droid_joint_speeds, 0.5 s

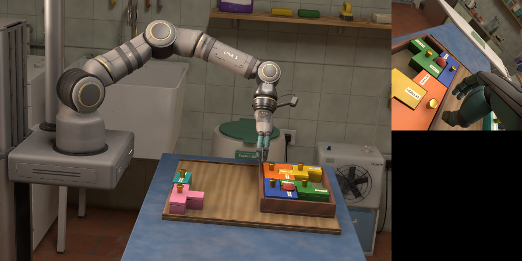R joints -41 56 -51 71 6 73 99, 556 8 99, 2 4 -100, -12 -99 -4, 33, tips 12 16 104, 17 62 105, 3 62 105. Torso joints 575. Base. Camera 495 -1647 657, -7 95 -29, 99 9 6

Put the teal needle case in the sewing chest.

[-0.37, -0.28, -0.34, 0.84, 0.08, 0.03, 0.44, 0.59, 0.000, 0.000, 0.000, 0.000, 0.000, 0.000, 0.000, 0.000, 0.000, 0.001, 0.000, 0.000, 0.000]
